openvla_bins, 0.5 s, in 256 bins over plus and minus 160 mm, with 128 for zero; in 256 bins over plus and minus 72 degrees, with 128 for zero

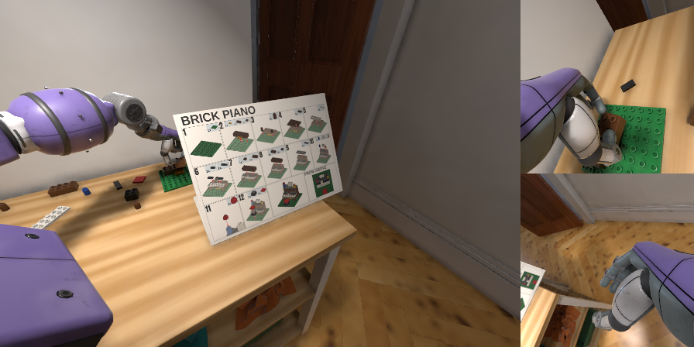R 475 80 108, -75 26 61, 64 5 76, 37, tips 15 21 124, 24 73 125, 6 72 125, -10 40 66. L -268 -42 644, 1 83 56, -35 53 -77, 15, tips 17 -25 107, 18 -68 108, 7 -44 64, -10 -42 57. Base. Head 35 35. Camera 398, 0 -82 -57

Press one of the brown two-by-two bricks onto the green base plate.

128 128 128 128 128 128 98 128 128 128 128 128 128 128 128 128 128 128 128 132 129 166 128 121 123 1 128 128 128 128 128 128 128 128 128 128 128 128 128 128 128 128 128
